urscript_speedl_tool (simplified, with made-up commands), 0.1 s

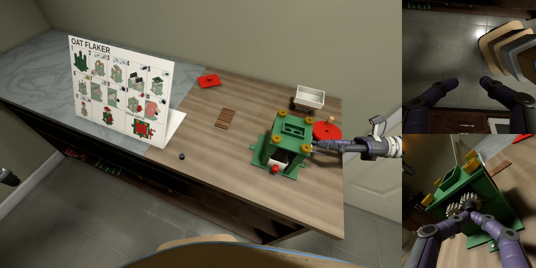R 360 464 306, -95 23 21, 31 65 70, 0, tips 0 -4 145, 0 7 145. L -369 316 139, 0 100 0, 95 0 -30, 30, tips 0 24 146, 0 -23 146. Base. Camera 572, 0 80 60, 100 0 0

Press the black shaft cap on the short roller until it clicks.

right: speedl(in_tool([-0.014, 0.000, -0.031, 0.00, 0.00, 0.00]), a=5)
right: rq_move(255)
right: set_thumb([0.000, 0.000, 0.000])
right: set_index([0.000, -0.015, -0.005])
left: speedl(in_tool([0.007, -0.007, 0.003, 0.00, 0.00, 0.00]), a=5)
left: rq_move(195)
left: set_thumb([0.000, 0.000, 0.000])
left: set_index([0.000, 0.000, 0.000])
set_base([0.002, 0.003, 0.01])
